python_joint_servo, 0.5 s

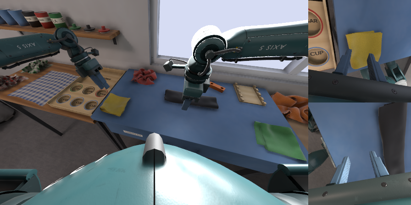R joints 113 39 -102 122 -79 83 6, 371 -120 915, 9 -2 -100, 96 -25 9, 45. L joints 103 51 -105 84 -59 82 2, 493 243 890, -14 -37 -92, -42 -82 39, 36. Torso joints 285. Base. Head 0 49. Camera 107 0 1210, 66 0 -75, 0 -100 0
right.servo_j([1.970, 0.677, -1.787, 2.138, -1.377, 1.444, 0.106])
right.gripper.move(0.045)
left.servo_j([1.790, 0.894, -1.831, 1.465, -1.025, 1.430, 0.042])
left.gripper.move(0.036)
torso.move(0.285)
base.move(0.000, 0.000, 0.000)
head.move(0.002, 0.851)

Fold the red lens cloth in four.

right.servo_j([1.971, 0.675, -1.786, 2.137, -1.376, 1.445, 0.106])
left.servo_j([1.901, 0.759, -1.862, 1.489, -1.205, 1.489, 0.075])
left.gripper.move(0.040)
